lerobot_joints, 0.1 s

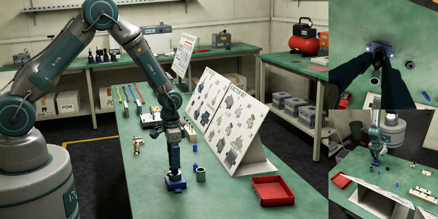R joints -15 41 111 0 28 8, 522 134 90, 0 0 -100, -13 99 0, 27. Torso joints 247. Base. Camera 475 -1077 684, 2 95 -30, 100 -4 -7
{"j1.pos": -15.3, "j2.pos": 41.2, "j3.pos": 110.9, "j4.pos": -0.1, "j5.pos": 28.1, "j6.pos": 8.2, "grip.pos": 30, "t1.pos": 246.9, "forward.pos": 0.0, "left.pos": 0.0, "turn_left.pos": 0.0}

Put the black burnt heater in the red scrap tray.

{"j1.pos": -15.3, "j2.pos": 38.2, "j3.pos": 111.1, "j4.pos": -0.3, "j5.pos": 30.8, "j6.pos": 8.3, "grip.pos": 16, "t1.pos": 246.9, "forward.pos": 0.2, "left.pos": 0.0, "turn_left.pos": 0.0}
